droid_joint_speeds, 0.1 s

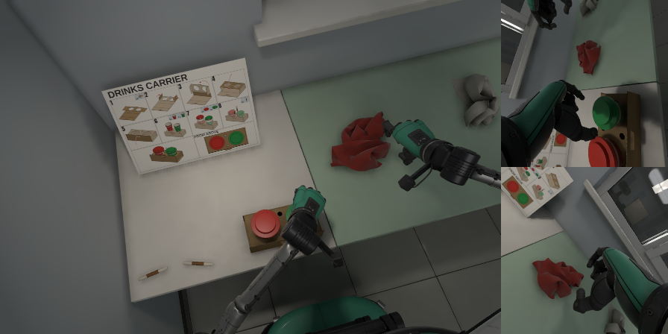R joints 59 67 -60 123 35 -61 45, 528 -221 217, 27 -10 -96, 94 24 24, 31, tips 16 15 107, 16 78 108, 6 43 74, -10 40 66, -21 39 60. L joints 29 31 -42 126 24 -79 -3, 444 53 149, 28 19 -94, -61 79 -2, 45, tips 15 -6 124, 15 -88 126, 6 -44 74, -10 -40 66, -22 -39 59. Torso joints 277. Base. Camera 189 211 1035, 42 -6 -90, -25 -97 -5

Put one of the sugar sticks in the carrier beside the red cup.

[0.00, 0.00, 0.00, 0.00, 0.00, 0.00, 0.00, 0.68, 0.000, 0.000, 0.000, 0.000, 0.000, 0.000, 0.000, 0.000, 0.000, 0.000, 0.000, 0.000, 0.000, 0.000, 0.000, 0.00, 0.00, 0.00, 0.00, 0.00, 0.00, 0.00, 0.53, 0.000, 0.000, 0.000, 0.000, 0.000, 0.000, 0.000, 0.000, 0.000, 0.000, 0.000, 0.000, 0.000, 0.000, 0.000, 0.000, 0.000, 0.000, 0.00]
